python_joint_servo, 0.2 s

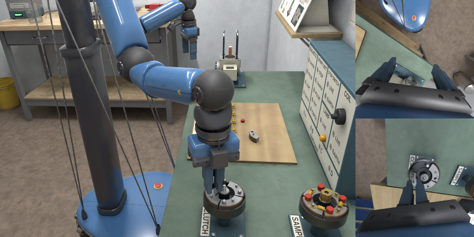R joints 48 24 80 0 -103 21, 412 -586 136, 0 0 -100, 93 36 0, 12. L joints 21 -25 136 0 -112 5, 259 283 154, 0 0 -100, -44 90 0, 94. Torso joints 776. Base. Camera 438 -1113 593, -15 86 -48, 99 15 -5
right.servo_j([0.840, 0.411, 1.394, 0.000, -1.805, 0.367])
right.gripper.move(0.012)
left.servo_j([0.362, -0.432, 2.380, -0.003, -1.947, 0.094])
left.gripper.move(0.094)
torso.move(0.776)
base.move(0.000, 0.000, 0.000)

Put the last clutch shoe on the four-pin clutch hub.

right.servo_j([0.778, 0.367, 1.501, -0.001, -1.868, 0.456])
left.servo_j([0.364, -0.431, 2.379, -0.003, -1.948, 0.093])
